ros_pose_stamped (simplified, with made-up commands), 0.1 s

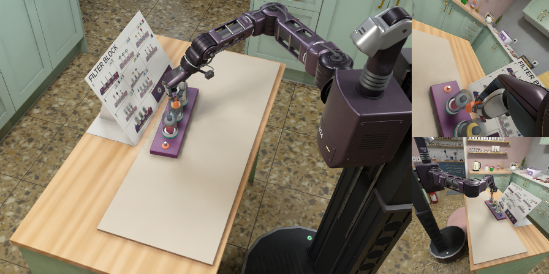R 488 -327 175, 0 -1 -100, 98 19 0, 0, tips 12 31 105, 13 46 106, 6 38 53, -9 35 47, -18 35 43. Base. Camera 562 749 1168, -11 -67 -74, -99 13 4
pose: {position: {x: 0.4878, y: -0.3269, z: 0.1750}, orientation: {x: 0.636, y: 0.772, z: -0.003, w: 0.001}}
gripper: {position: 0.0000}
thumb: {thumb_x: 0.0122, thumb_y: 0.0314, thumb_z: 0.1047}
index: {index_x: 0.0134, index_y: 0.0463, index_z: 0.1059}
middle: {middle_x: 0.0057, middle_y: 0.0376, middle_z: 0.0529}
ring: {ring_x: -0.0085, ring_y: 0.0352, ring_z: 0.0469}
little: {little_x: -0.0181, little_y: 0.0349, little_z: 0.0426}
base: {forward: 0.0000, left: 0.0000, turn_left: 0.000}

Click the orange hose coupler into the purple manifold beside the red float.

pose: {position: {x: 0.5110, y: -0.2843, z: 0.1725}, orientation: {x: 0.591, y: 0.806, z: -0.002, w: 0.001}}
gripper: {position: 0.0003}
thumb: {thumb_x: 0.0143, thumb_y: 0.0439, thumb_z: 0.1005}
index: {index_x: 0.0154, index_y: 0.0328, index_z: 0.1008}
middle: {middle_x: 0.0057, middle_y: 0.0376, middle_z: 0.0528}
ring: {ring_x: -0.0089, ring_y: 0.0356, ring_z: 0.0465}
little: {little_x: -0.0178, little_y: 0.0349, little_z: 0.0425}
base: {forward: -0.0001, left: 0.0000, turn_left: 0.000}
